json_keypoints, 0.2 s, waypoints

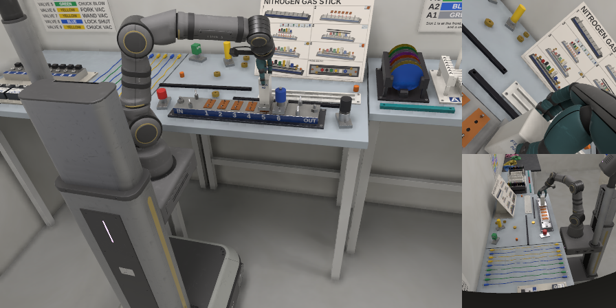R 312 -322 991, 0 -1 -100, 100 -1 0, 35, tips 13 15 105, 18 62 106, 3 62 105. Base. Camera -701 -547 1509, 74 27 -62, 27 -96 -9
{"arm": {"points": [312.0, -321.3, 1111.3, 284.6, -322.0, 991.3, 339.2, -322.4, 991.2], "thumb": [12.9, 14.8, 104.7], "index": [18.3, 61.7, 105.6], "middle": [3.1, 62.3, 105.3]}, "base": [0.0, 0.0, 0.000]}

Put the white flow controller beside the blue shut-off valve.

{"arm": {"points": [312.2, -321.6, 1108.0, 292.1, -321.6, 987.9, 332.6, -321.9, 988.0], "thumb": [14.7, 37.2, 99.4], "index": [16.9, 48.5, 102.5], "middle": [3.3, 54.2, 103.0]}, "base": [0.0, 0.2, 0.000]}
